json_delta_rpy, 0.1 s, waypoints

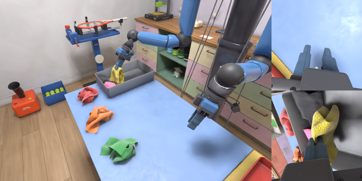R 484 -386 130, 60 0 -80, -80 0 -60, 4. L 466 203 141, 41 -11 -91, -80 -52 -30, 26. Base. Camera 850 402 607, -42 -66 -62, -83 56 -3

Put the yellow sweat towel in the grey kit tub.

{"right": {"position": {"x": 4.0, "y": -0.3, "z": -5.5}, "rotation": {"roll": 0.0, "pitch": -1.4, "yaw": 0.0}, "grip": 0.06}, "left": {"position": {"x": -0.1, "y": 0.1, "z": -0.1}, "rotation": {"roll": 0.7, "pitch": -0.5, "yaw": -0.1}}, "base": {"forward": 0.5, "left": 0.3, "turn_left": 0.0}}
